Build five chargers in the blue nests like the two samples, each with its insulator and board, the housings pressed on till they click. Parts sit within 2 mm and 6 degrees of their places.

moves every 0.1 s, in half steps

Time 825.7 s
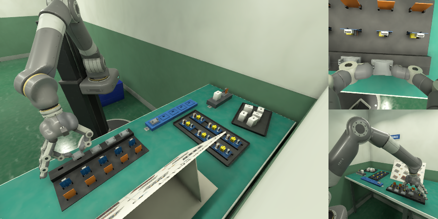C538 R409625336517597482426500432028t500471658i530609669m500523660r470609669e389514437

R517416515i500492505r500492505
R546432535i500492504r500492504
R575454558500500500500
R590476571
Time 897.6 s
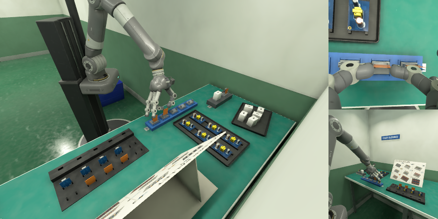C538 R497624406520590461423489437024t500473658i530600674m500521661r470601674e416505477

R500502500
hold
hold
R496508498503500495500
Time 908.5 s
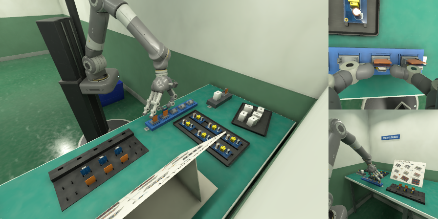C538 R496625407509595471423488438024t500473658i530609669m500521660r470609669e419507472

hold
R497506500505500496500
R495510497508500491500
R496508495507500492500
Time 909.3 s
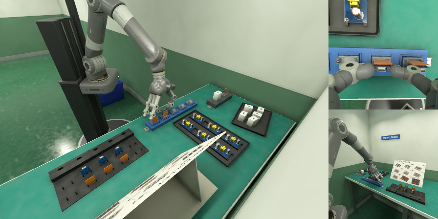C538 R496627406514596475422495437024t500473659i530609669m500521660r470609669e417507470

R500500500
hold
Ri500501499m500494497r500501499
Rt500502500m500497499
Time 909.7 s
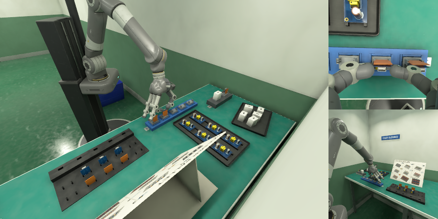C538 R496627406514596476422496437024t500473659i530609670m500521660r470609670e417507470

R500498500t500499500i500501500m500501500r500501500
Rt500498500m500502500
Rt500496500m500504500
Rt500498500i500506496m500505500r500506496
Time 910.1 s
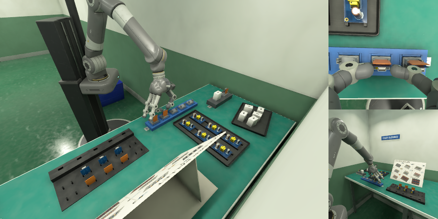C538 R496626406514596475422496437027t500472659i530609670m500522660r470609670e417507470

Ri500511492r500511492
Rt500501499i500512491r500512491
R500480500t500493499m500509499r500507494
R500454500t500493500i500505495m500508500r500505495
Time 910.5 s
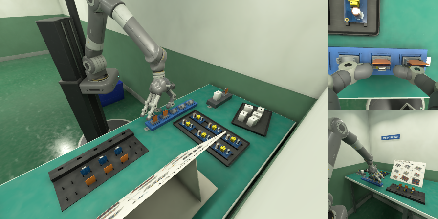C538 R496625406514596475422496437034t500470658i530620661m500527660r470619662e416506471

R490438487i500504496r500505496
R475434469t500497500i500505496r500505496
R457452440499498498500i500503497m500501500
R438478416i500505496r500504496
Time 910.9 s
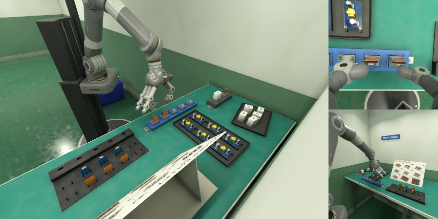C538 R490612399515596475423496437046t500464658i530622659m500533660r470622659e410504472

R428496404499500498500
R429500401498500497500
R427500402498498497500
R426500401
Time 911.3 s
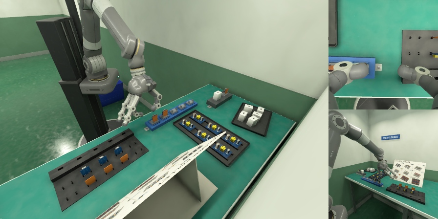C538 R474611377517595474423496436046t500464658i530625657m500534660r470624657e406504465

R427500402498498497500
R427500402e480512452
R425500403498498497500
R426500401496498498500
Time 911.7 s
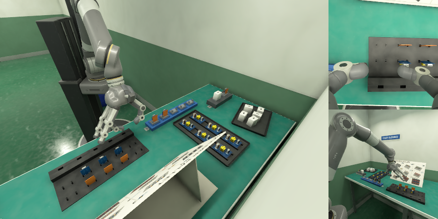C538 R458611355519594473425497434046t500464658i530625657m500534660r470624657e402507454

R427500402496498498500
R428500404498500497500
R427502402498500497500
R427504402496498498500
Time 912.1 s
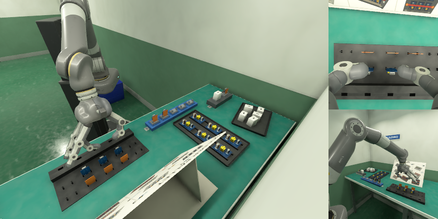C538 R442611333521594472425497434046t500464658i530625657m500534660r470624657e399513441

R433518410496498498500
R443538422498500497500
R460556447498500497500
R479566473
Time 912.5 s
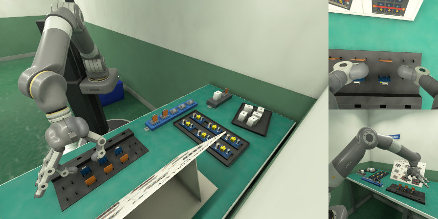C538 R429619316523593472426498433046t500464658i530625657m500534660r470625657e395523428

R493560491
R500548500497500500500e493510488
R502528503
R501508502
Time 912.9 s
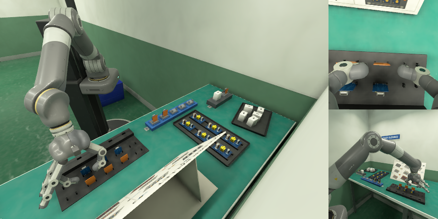C538 R428630315523593470426497432046t500464658i530625657m500534660r470625657e394526424

hold
hold
R500508500m500498500
R502516499t500504500m500495500
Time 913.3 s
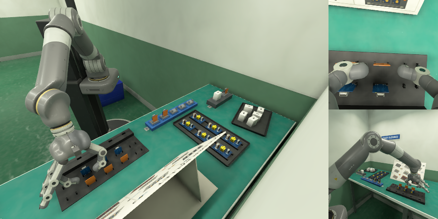C538 R428630315523593470426497433046t500464658i530625657m500534660r470625657e394526424

R502520499m500495500
R502516499m500495500
R500508500t500506500m500495500
R500504500m500495500
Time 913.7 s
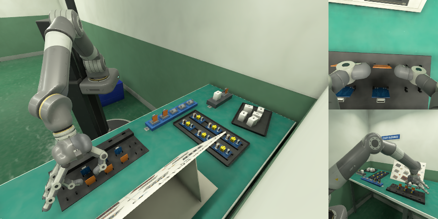C538 R428634314523593470426497433036t500468658i530625657m500527660r470625657e394527422

Rm500495500
Rt500503500m500495500
Rt500503500m500495500
Rt500503500m500495500
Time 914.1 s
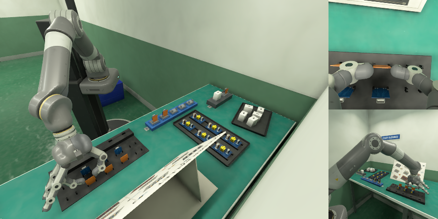C538 R428634314524593470426497433026t500472658i530625657m500522660r470625657e394527422

Rt500499500m500499500
Rt500501499i500498502m500497498r500498502
R501496502t500502498i500493506m500495497r500493506
R501472502r500493506
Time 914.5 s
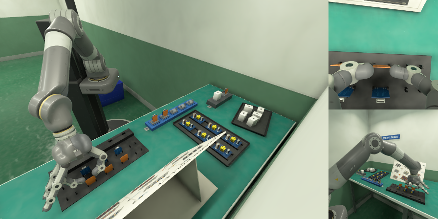C538 R428634314523593470426497433025t500472658i530623659m500520660r470622659e394527423

R501446502t500504498i500492506m500495498r500492506
R502422506i500492506r500492506
R510414515t500504499i500492506r500492506
R534426542498500501500i500492505r500492505
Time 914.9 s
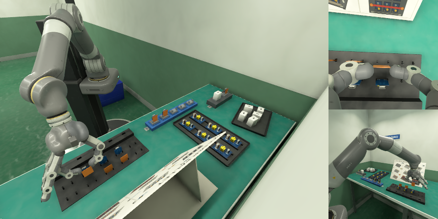C538 R429618316524592470426497433024t500473658i530613667m500520660r470613666e395522428

R559448571i500493504r500492505
R574472589498502501500i500495503r500492505
R576492595498502501500i500494503r500493504
R577500597i500494503
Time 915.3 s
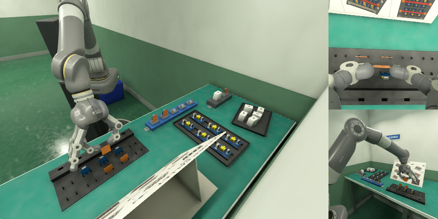C538 R444611334523592468426495433024t500473658i530605671m500521660r470603672e399511444

R579500598498502501500
R579500598e513476558
R579500598500500503500e511480552
R577500597498500501500
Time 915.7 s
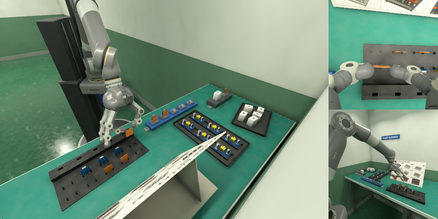C538 R462611356522592466425493434024t500473658i530601673m500521660r470601673e403506457

R580502597498500501500
R580500597498500501500
R577500597498502501500
R577500597498502501500
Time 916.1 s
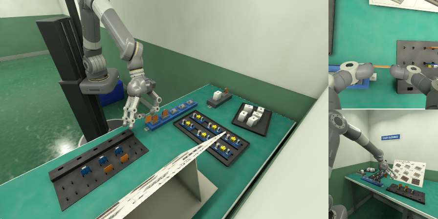C538 R479611378521591464424492435024t500473658i530601673m500521660r470601673e406503468

R577500597
R579500598498500501500
R577502597
R575504591498500501500
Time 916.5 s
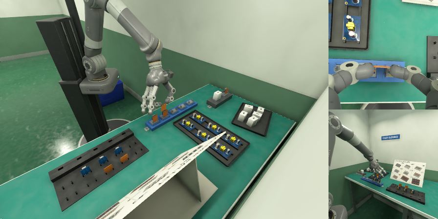C538 R497611400520591463424490436024t500473658i530601673m500521660r470601673e411503476

R569510583
R555522569
R540534550500500500500e531514506
R521540527e526512500
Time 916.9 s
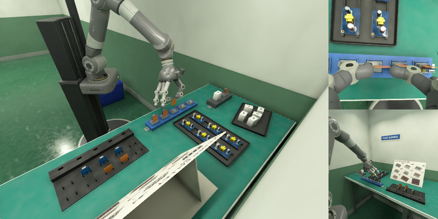C538 R509616415519590462424489436024t500473658i530601673m500521660r470601673e419506480

R507538509500500500500e520510497
R500522500e510506497
R499508498e502502499
R498500501e499498498
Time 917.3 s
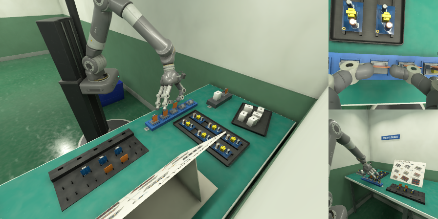C538 R510622416519590462424489436024t500473658i530601673m500521660r470601673e422507480

Re499498498
hold
R500500500499500498500
R500504500495500497500
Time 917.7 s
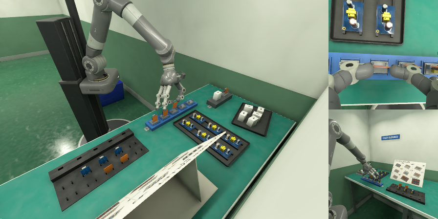C538 R510621416519590461424489436024t500473658i530601673m500521660r470601673e421507480

R500506503492498493500
R500508503493498495500
R500506503
R501506502
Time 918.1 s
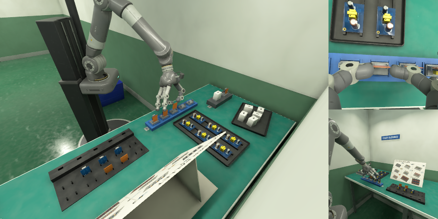C538 R510623417522588458424489436024t500473658i530601673m500521660r470601673e421507482

R503504500
R501504502
R501504502
R500504500
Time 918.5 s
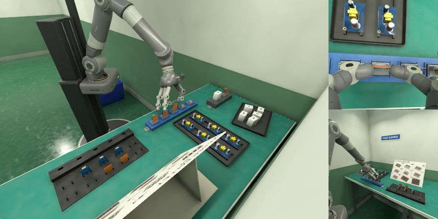C538 R511624417522588458424489436024t500473658i530601673m500521660r470601673e422507482

hold
hold
hold
R498508497503500495500
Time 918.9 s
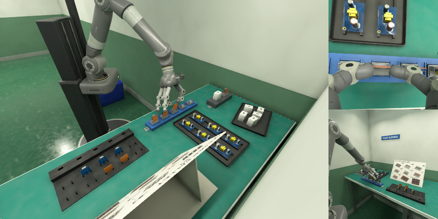C538 R511624417522588458424489436024t500473658i530601673m500521660r470601673e422507482

R495516497508500491500
R495514497508500491500
R498508497505500493500
hold
